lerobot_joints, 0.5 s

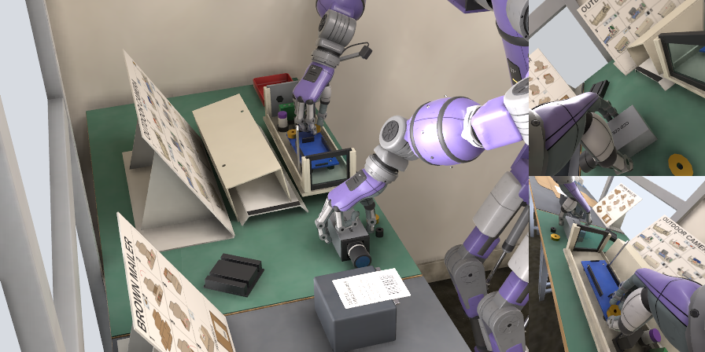R joints 115 59 -114 123 51 -43 47, 454 -140 40, 0 -2 -100, 82 57 -1, 17, tips 15 31 124, 24 63 126, 6 62 125, -10 40 61. L joints 115 56 -122 116 34 -52 85, 493 211 -6, 0 2 -100, -100 3 0, 71, tips 15 -4 125, 24 -89 126, 6 -90 125, -10 -40 66. Torso joints 461. Base. Camera 908 1471 959, -17 -83 -53, -97 24 -6
{"right_j1.pos": 115.1, "right_j2.pos": 58.5, "right_j3.pos": -113.8, "right_j4.pos": 123.3, "right_j5.pos": 51.0, "right_j6.pos": -43.0, "right_j7.pos": 47.1, "right_grip.pos": 18, "right_thumb_x.pos": 15.3, "right_thumb_y.pos": 30.7, "right_thumb_z.pos": 124.1, "right_index_x.pos": 24.3, "right_index_y.pos": 63.2, "right_index_z.pos": 126.2, "right_middle_x.pos": 5.6, "right_middle_y.pos": 62.1, "right_middle_z.pos": 125.1, "right_ring_x.pos": -9.8, "right_ring_y.pos": 40.3, "right_ring_z.pos": 60.5, "left_j1.pos": 114.9, "left_j2.pos": 56.2, "left_j3.pos": -122.3, "left_j4.pos": 116.3, "left_j5.pos": 34.2, "left_j6.pos": -52.1, "left_j7.pos": 85.1, "left_grip.pos": 74, "left_thumb_x.pos": 14.7, "left_thumb_y.pos": -3.9, "left_thumb_z.pos": 124.7, "left_index_x.pos": 23.7, "left_index_y.pos": -89.2, "left_index_z.pos": 125.6, "left_middle_x.pos": 6.4, "left_middle_y.pos": -89.7, "left_middle_z.pos": 125.4, "left_ring_x.pos": -9.8, "left_ring_y.pos": -40.2, "left_ring_z.pos": 65.7, "t1.pos": 461.2, "forward.pos": 0.0, "left.pos": 0.0, "turn_left.pos": 0.0}

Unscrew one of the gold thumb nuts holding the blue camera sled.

{"right_j1.pos": 115.3, "right_j2.pos": 56.8, "right_j3.pos": -113.2, "right_j4.pos": 109.1, "right_j5.pos": 102.7, "right_j6.pos": -36.2, "right_j7.pos": -29.7, "right_grip.pos": 2, "right_thumb_x.pos": 16.3, "right_thumb_y.pos": 44.3, "right_thumb_z.pos": 120.3, "right_index_x.pos": 22.4, "right_index_y.pos": 53.0, "right_index_z.pos": 123.2, "right_middle_x.pos": 5.7, "right_middle_y.pos": 55.7, "right_middle_z.pos": 123.0, "right_ring_x.pos": -9.8, "right_ring_y.pos": 41.4, "right_ring_z.pos": 57.1, "left_j1.pos": 114.5, "left_j2.pos": 55.9, "left_j3.pos": -122.4, "left_j4.pos": 116.1, "left_j5.pos": 34.0, "left_j6.pos": -52.0, "left_j7.pos": 85.3, "left_grip.pos": 73, "left_thumb_x.pos": 14.8, "left_thumb_y.pos": -4.0, "left_thumb_z.pos": 124.7, "left_index_x.pos": 23.7, "left_index_y.pos": -89.5, "left_index_z.pos": 125.6, "left_middle_x.pos": 6.4, "left_middle_y.pos": -90.6, "left_middle_z.pos": 125.4, "left_ring_x.pos": -9.7, "left_ring_y.pos": -40.2, "left_ring_z.pos": 65.8, "t1.pos": 462.5, "forward.pos": 0.0, "left.pos": -0.2, "turn_left.pos": 0.0}
